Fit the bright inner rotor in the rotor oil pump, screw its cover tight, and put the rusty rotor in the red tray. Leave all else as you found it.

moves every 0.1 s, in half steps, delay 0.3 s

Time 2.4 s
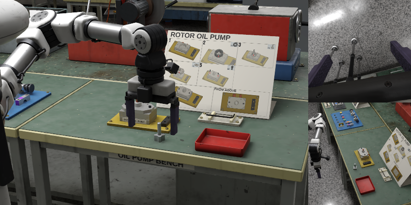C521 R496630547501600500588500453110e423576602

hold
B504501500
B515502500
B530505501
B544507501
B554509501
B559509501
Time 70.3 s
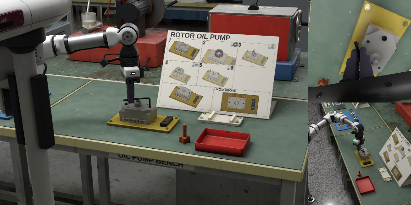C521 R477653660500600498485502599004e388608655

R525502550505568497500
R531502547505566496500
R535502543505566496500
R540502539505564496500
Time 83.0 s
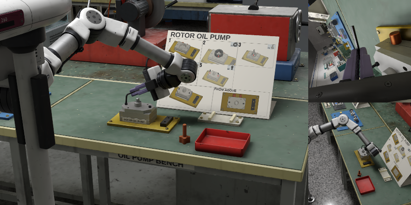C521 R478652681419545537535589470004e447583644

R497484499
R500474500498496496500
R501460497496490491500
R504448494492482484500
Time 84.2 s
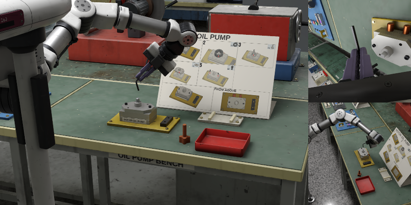C521 R486637676432572513571570487004e442576643

R615512462510448451500e511500495
R615510467515448451500e506490495
R615508468518448454500
R614508471524450456500e503496496
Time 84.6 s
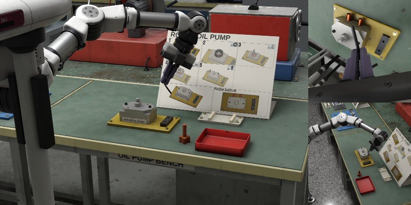C521 R509639667458590493589543516004e448581643

R612510474527450459500e507500497
R601520480529454462500e513500494
R586534486529458467500e515500491
R563556497531458472500e513516499
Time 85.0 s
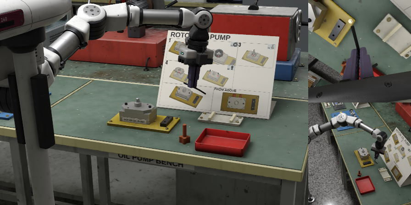C521 R533641661492600496585509552004e450580641

R545572508534458473500e513518500
R526582514536458477500
R511578519535462479500e517514494
R502562514528472485500e518528500
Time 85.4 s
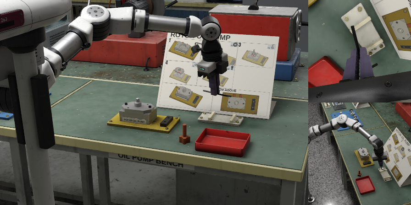C521 R551648658513598517562479575004e453581640

R501540511518482492500e513524500
R500518504509490496500e510510498
Re504502498
hold
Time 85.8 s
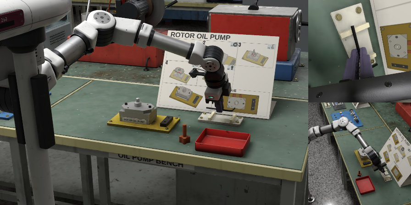C521 R554663661519589542536454581004e457586640

R500500500
R500502500501500502500
R500506500503498505500
R500508500503494507500
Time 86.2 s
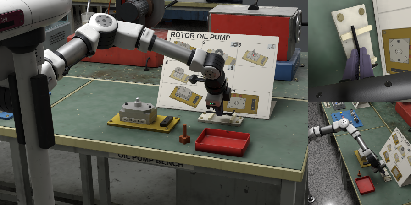C521 R554665662518587547531450581004e458587639

R500512500
R500512500502498504500
R500510500
R500510500500500500500
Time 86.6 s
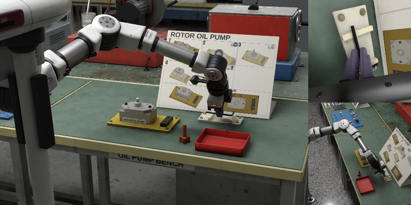C521 R554667662514586548531450581004e460588638

R500512500
R500500500
hold
hold
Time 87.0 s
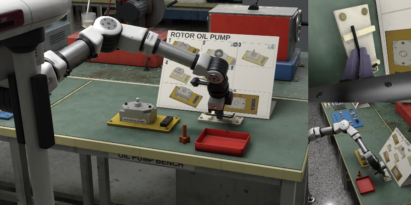C521 R555668662514586549530449581004e461589638

hold
hold
hold
R500500500500500500510
R498500501500500500509
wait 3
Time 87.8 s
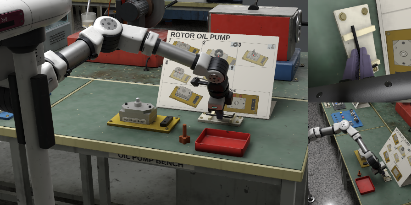C521 R555668662513586549531450581004e461589638

hold
R501496497
R499486494
R497478488
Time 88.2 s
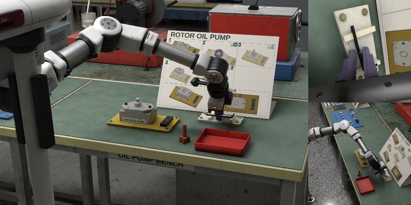C521 R554668662513586549531450581013e461589638

R497478488
R498478490498500501517
R498468492492500502500
R497456495488500503500
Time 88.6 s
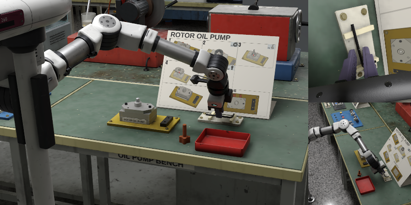C521 R554665660513586549531450581013e460587638

R494446492485500505500
R487446482483500506500
R473462466482498504500
R459480451482498504500e464500523
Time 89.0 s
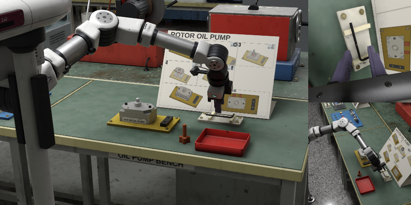C521 R553658658512589543532455583030e459584638

R443494434477500507500e456506529
R432502421473500508500e450506530
R426502413471498509500e449518533
R426502411471498509500e451524532
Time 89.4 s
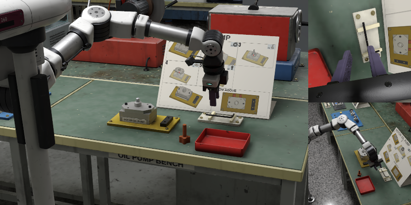C521 R547650650509595531533467589030e454581640

R431504418473500508500
R440504429477500507500
R458504447480498505500
R473504466486498504500
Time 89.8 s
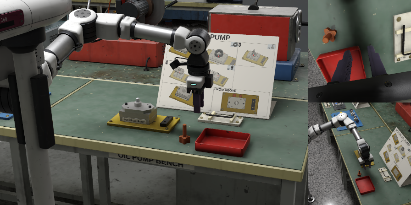C521 R531651633503599512534488593030e443584646

R488504484
hold
hold
R498502501
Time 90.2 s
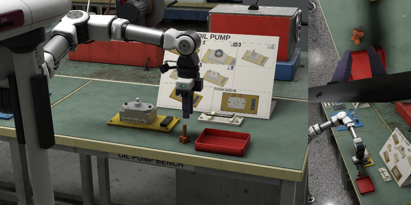C521 R523652623500600501533499594030e437585649

R495514503
R490528502
R490544502
R494550501
R497544499
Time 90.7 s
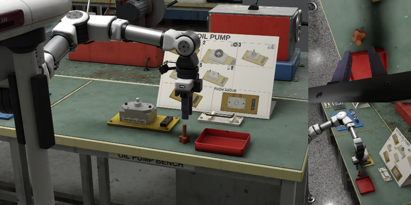C521 R523653623500600500533500594030e437586649

R499530498
R500516500
hold
R500500500
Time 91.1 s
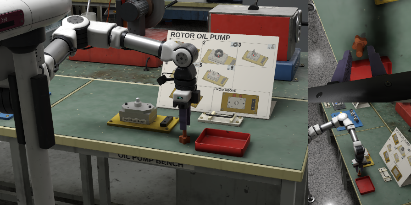C521 R521662623500600500533500594030e436590651

R500498500500500500470
hold
R500500500
hold
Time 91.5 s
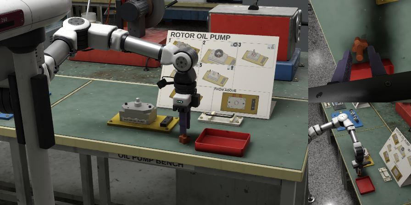C521 R521664623500600500533500594030e436591651

hold
hold
hold
hold
